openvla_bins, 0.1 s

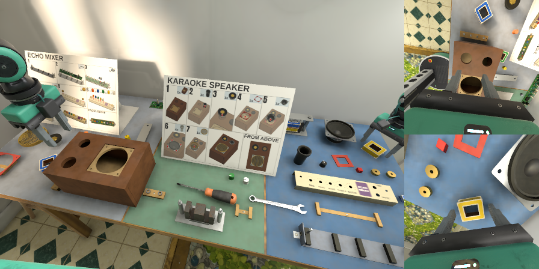R 659 45 739, 2 69 72, -49 -62 61, 80. L -386 -1 524, 1 68 73, 22 -71 67, 50. Base. Camera 601, -1 -69 -73

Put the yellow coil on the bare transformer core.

128 129 129 128 128 128 185 128 128 128 128 128 128 115 128 128 128
